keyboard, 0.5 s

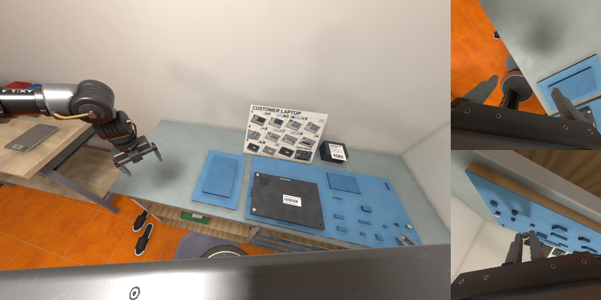R 732 707 103, 19 55 81, -85 51 -15, 15. L -317 495 325, 0 100 0, 82 0 58, 110. Base. Camera 1594, 0 78 63, 100 0 0

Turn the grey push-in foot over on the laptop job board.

R> a5 f16 w1 i5 e17 j25 x5
